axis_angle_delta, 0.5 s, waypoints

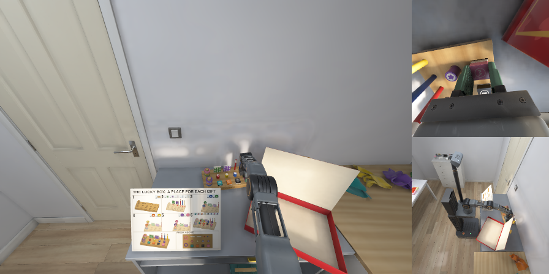R 689 -111 59, 4 -18 -98, -99 -17 -1, 32. Base. Camera 29 167 807, 85 1 -53, 1 -100 0

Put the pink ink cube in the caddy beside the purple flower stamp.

position: 0.0 0.0 -0.4; gripper: 2.7
base: 0.0 0.0 0.0
